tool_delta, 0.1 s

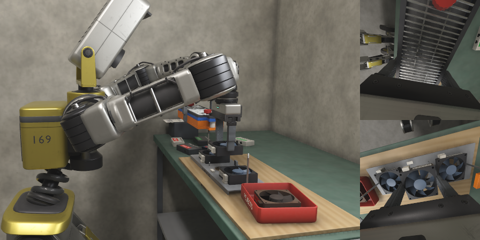R 134 226 997, 0 100 1, -24 0 97, 79. L 71 195 1269, 0 100 0, 97 0 23, 90. Base. Camera 1195, 0 16 99, 100 -1 0

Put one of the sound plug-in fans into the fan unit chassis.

R500500505500500501490 L500499499500500500492 B500500500
